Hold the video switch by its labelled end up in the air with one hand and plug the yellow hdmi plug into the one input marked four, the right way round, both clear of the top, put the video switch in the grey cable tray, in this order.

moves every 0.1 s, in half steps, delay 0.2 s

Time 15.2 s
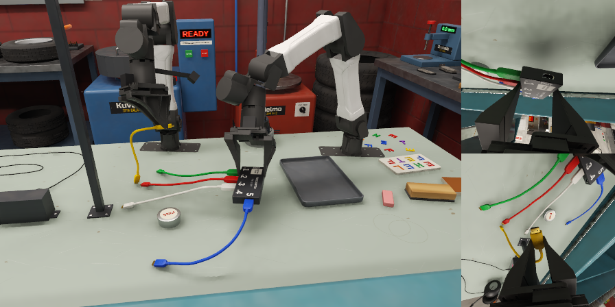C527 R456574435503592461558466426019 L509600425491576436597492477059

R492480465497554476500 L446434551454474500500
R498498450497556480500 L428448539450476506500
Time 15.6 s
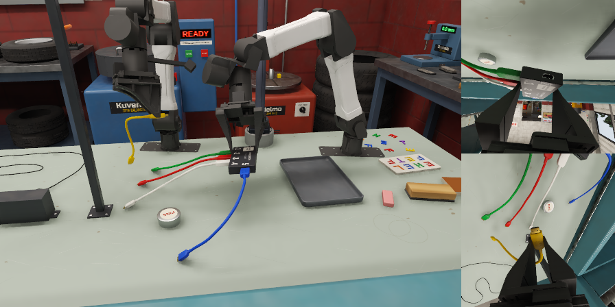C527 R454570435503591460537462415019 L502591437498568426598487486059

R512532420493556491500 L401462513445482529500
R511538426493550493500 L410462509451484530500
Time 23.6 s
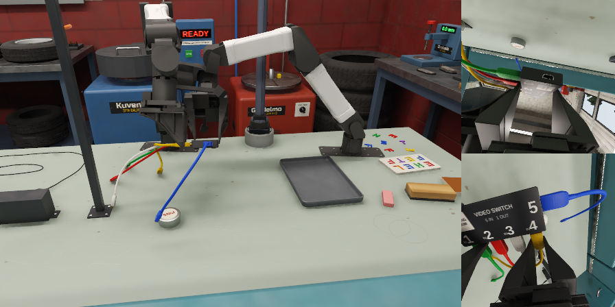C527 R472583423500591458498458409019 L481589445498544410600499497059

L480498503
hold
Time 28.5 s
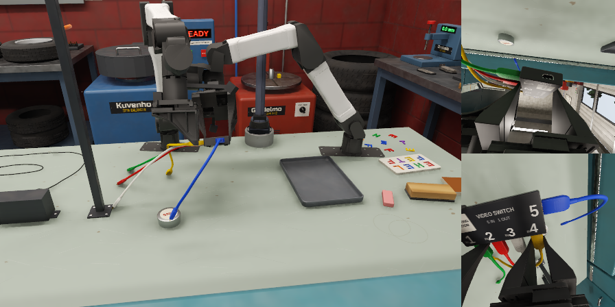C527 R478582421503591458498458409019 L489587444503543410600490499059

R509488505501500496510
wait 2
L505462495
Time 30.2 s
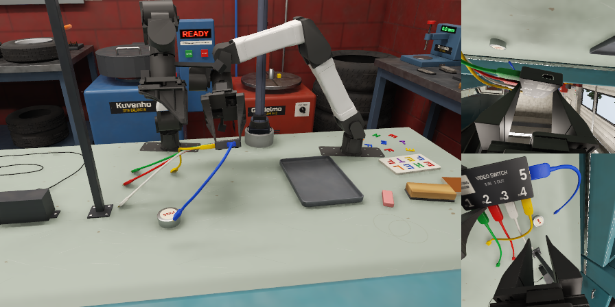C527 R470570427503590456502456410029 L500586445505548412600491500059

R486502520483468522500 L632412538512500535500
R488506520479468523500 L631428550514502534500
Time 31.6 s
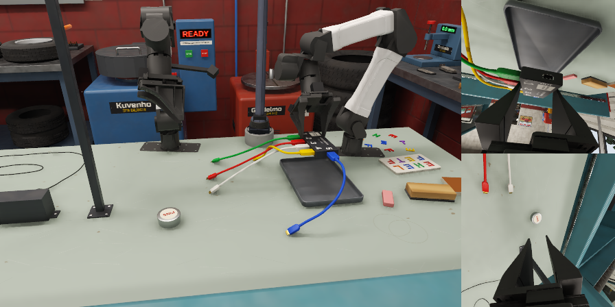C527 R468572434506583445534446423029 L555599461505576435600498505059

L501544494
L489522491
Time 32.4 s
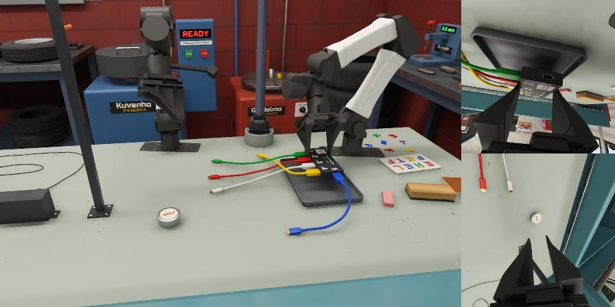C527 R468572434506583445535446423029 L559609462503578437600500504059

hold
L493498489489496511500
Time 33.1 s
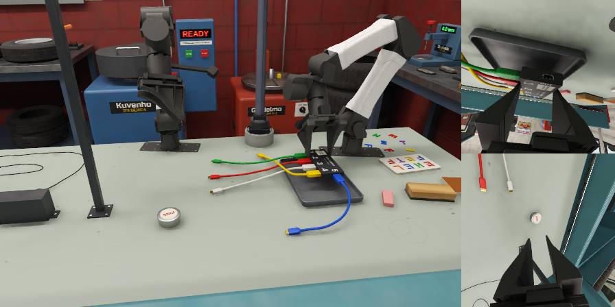C527 R468572434506583445535446423029 L560611463503578437600501505059

L500530486488498500500
L500522486
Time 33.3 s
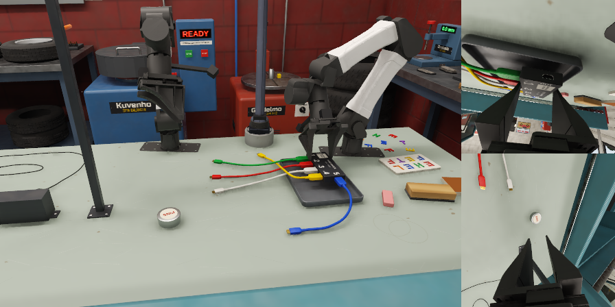C527 R468572434506583445535446423029 L562615463503578437600500505059

L503518492492498497500
L506518497496500497500
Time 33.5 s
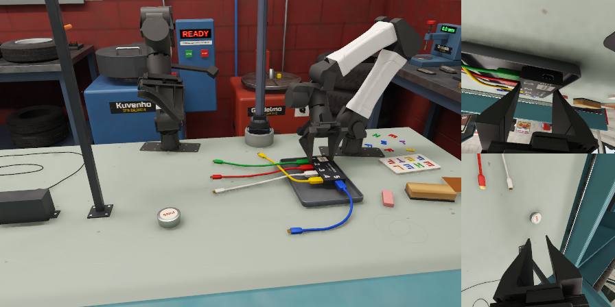C527 R468572434506583445535446423029 L562617463504577437600500505059

L508516499498500496500
hold
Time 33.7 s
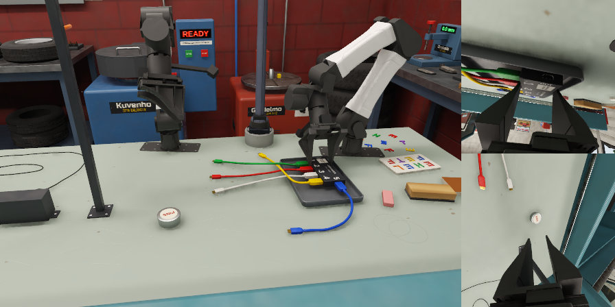C527 R468572434506583445535446423029 L561617463503577436600500505059

hold
L508516499499498496510
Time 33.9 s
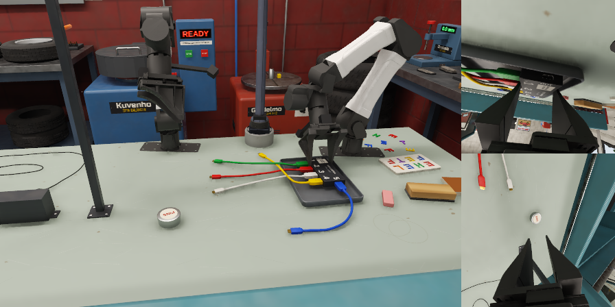C527 R468572434506583445535446423029 L561617463503576436600500505059

hold
hold
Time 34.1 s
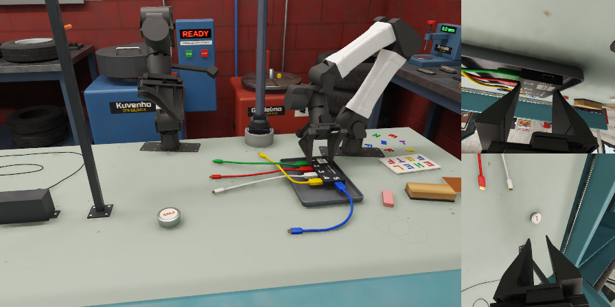C527 R468572434506583445535446423029 L561617463503576436600500505068

hold
L506510499
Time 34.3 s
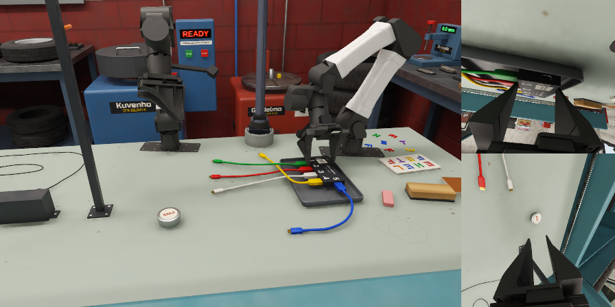C527 R468572434506583445535446423029 L562618463504576436600500505069

L504494499498496500500
L502472502497496504500
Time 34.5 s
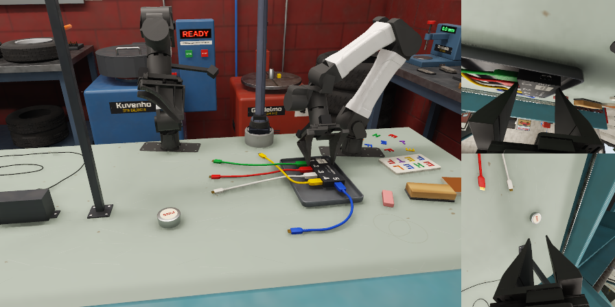C527 R468572434506583445535446423029 L562618463504576436600500505069

L503454508497494504500
L502436514
L501416522
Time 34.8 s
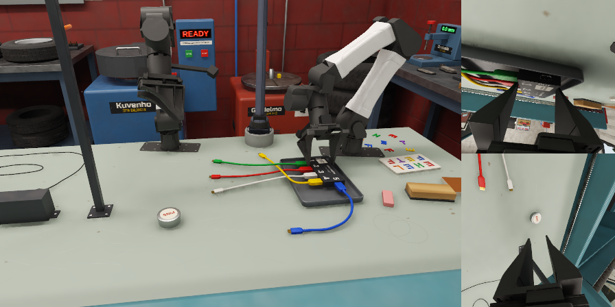C527 R468572434506583445535446423029 L562617463504576435600500506069

L503408526496496499500
L507418527497498494500
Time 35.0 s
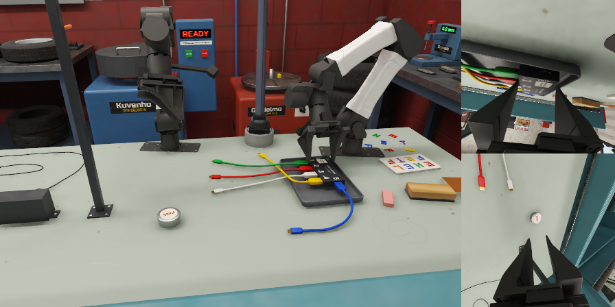C527 R468572434506583445535446423029 L561613464503577436600501506069

L511434523499498490500
L516458514
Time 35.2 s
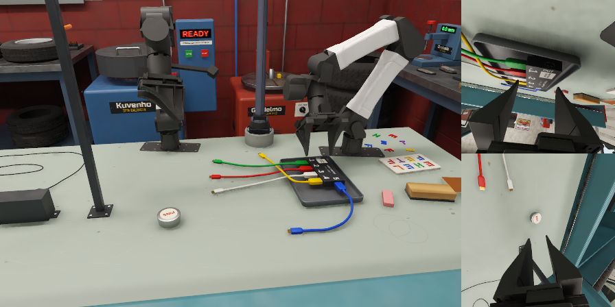C527 R468572434506583445535446423029 L559607467501577436600503505069

hold
hold
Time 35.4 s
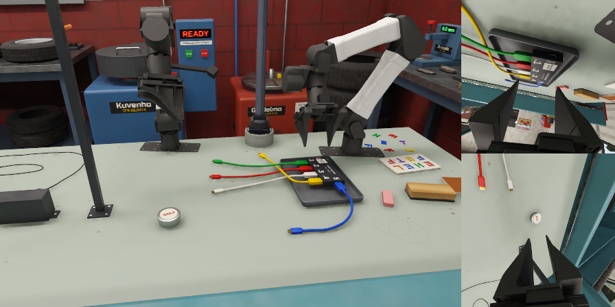C527 R468572434506583445535446423029 L559602469501577436600503504069

hold
hold
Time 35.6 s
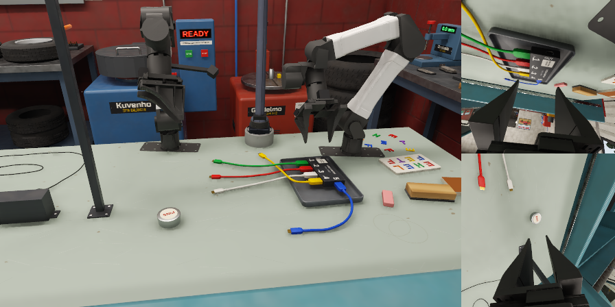C527 R468572434506583445535446423029 L560602469504577436600499505069

hold
hold
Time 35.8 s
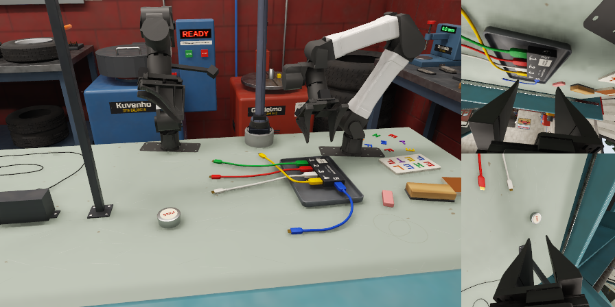C527 R468572434506583445535446423029 L561602469505577436600498506069

hold
hold
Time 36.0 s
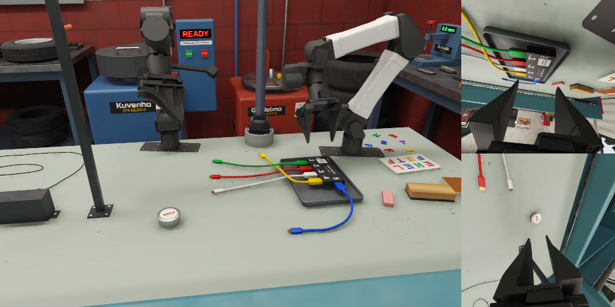C527 R468572434506583445535446423029 L561602469505577436600498506069

hold
hold
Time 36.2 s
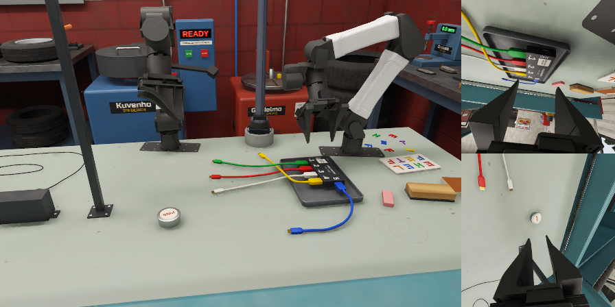C527 R468572434506583445535446423029 L561602469505577436600498506069

hold
hold
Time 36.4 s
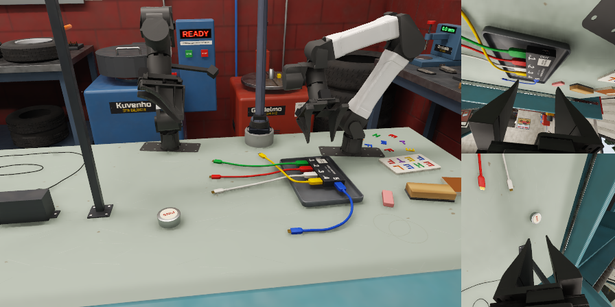C527 R468572434506583445535446423029 L561602469505577436600498506069

hold
hold
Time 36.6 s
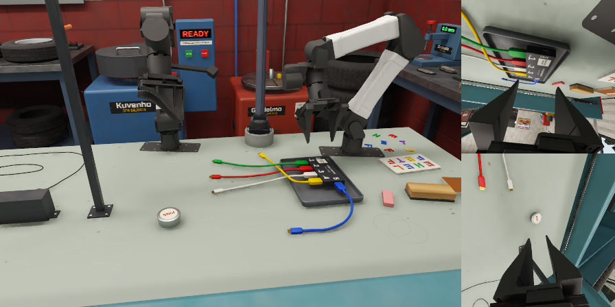C527 R468572434506583445535446423029 L561602469505577436600498506069

done
